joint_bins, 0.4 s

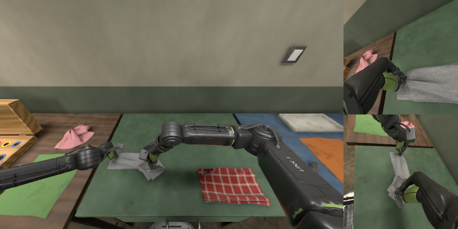R joints 72 17 -85 111 66 -71 47, 336 83 916, -31 -4 -95, 61 76 -23, 0, tips 14 45 124, 24 46 124, 7 56 127, -10 43 56, -22 42 51. L joints 63 72 -94 127 25 -68 98, 415 301 849, 4 -7 -100, -92 -40 -1, 0, tips 14 -37 125, 23 -48 125, 5 -49 125, -10 -43 56, -22 -42 51. Torso joints 435. Base. Head 0 41. Camera 107 2 1412, 75 0 -66, 0 -100 0

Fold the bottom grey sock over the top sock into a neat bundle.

128 75 123 28 164 112 83 0 128 128 128 128 128 128 128 128 128 128 128 128 128 128 128 128 128 128 129 128 127 128 1 128 128 128 128 128 128 128 128 128 128 128 128 128 128 128 128 128 128 128 128 128
